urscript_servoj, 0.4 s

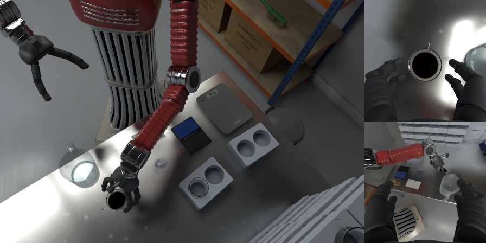R joints 49 41 -38 135 69 -78 106, 426 -50 371, 35 66 -66, 86 -51 -5, 126, tips 18 -74 147, 18 74 147, -18 74 147, -18 -74 147. L joints 42 12 -31 63 -146 67 -102, 684 136 62, 40 -25 -88, -53 -85 0, 93, tips 18 56 147, 18 -53 147, -18 -52 147, -18 53 147. Torso joints 507. Camera 863 338 1098, -45 -2 -89, -15 99 5
servoj([0.8574, 0.7223, -0.6688, 2.3588, 1.2064, -1.3554, 1.8440]) # right
rq_move(0) # right
set_thumb([0.018, -0.074, 0.147]) # right
set_index([0.018, 0.074, 0.147]) # right
set_middle([-0.018, 0.074, 0.147]) # right
set_ring([-0.018, -0.074, 0.147]) # right
servoj([0.7398, 0.2021, -0.5359, 1.0919, -2.5551, 1.1723, -1.7858]) # left
rq_move(66) # left
set_thumb([0.018, 0.056, 0.147]) # left
set_index([0.018, -0.053, 0.147]) # left
set_middle([-0.018, -0.052, 0.147]) # left
set_ring([-0.018, 0.053, 0.147]) # left
set_torso([0.507])

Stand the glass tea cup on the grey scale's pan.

servoj([0.8581, 0.7220, -0.6684, 2.3585, 1.2075, -1.3555, 1.8439]) # right
servoj([0.7983, 0.1680, -0.5919, 0.9316, -2.5261, 1.0989, -1.8085]) # left
rq_move(94) # left
set_thumb([0.018, 0.051, 0.147]) # left
set_index([0.018, -0.040, 0.147]) # left
set_middle([-0.018, -0.039, 0.147]) # left
set_ring([-0.018, 0.041, 0.147]) # left
